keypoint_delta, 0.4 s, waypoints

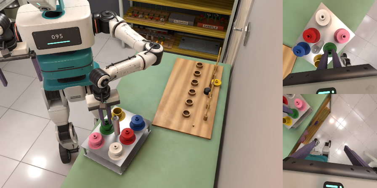R -489 740 804, 0 100 0, -98 0 -21, 128. L -161 926 733, 0 100 0, -95 0 -32, 17. Base. Camera 1055, -1 72 70, 100 1 0

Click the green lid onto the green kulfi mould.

R500499501500499499500499499 L499500499489501499512500506 B500500500
